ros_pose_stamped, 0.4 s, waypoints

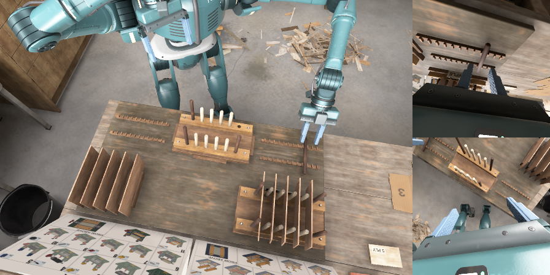R 284 -117 327, 34 8 -94, 26 -97 1, 110. L 591 258 79, 50 -27 -82, 48 88 1, 36. Base. Camera 841 -198 874, -42 14 -90, 32 95 0
right_pose: {position: {x: 0.2843, y: -0.1166, z: 0.3267}, orientation: {x: -0.975, y: -0.130, z: -0.178, w: 0.019}}
right_gripper: {position: 0.1096}
left_pose: {position: {x: 0.5907, y: 0.2585, z: 0.0788}, orientation: {x: 0.239, y: 0.924, z: -0.072, w: 0.291}}
left_gripper: {position: 0.0355}
base: {forward: 0.0000, left: 0.0000, turn_left: 0.000}

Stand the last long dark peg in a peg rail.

right_pose: {position: {x: 0.2842, y: -0.1169, z: 0.3267}, orientation: {x: -0.975, y: -0.130, z: -0.179, w: 0.019}}
left_pose: {position: {x: 0.5945, y: 0.2584, z: 0.0712}, orientation: {x: 0.238, y: 0.924, z: -0.071, w: 0.292}}
base: {forward: 0.0000, left: 0.0001, turn_left: 0.000}
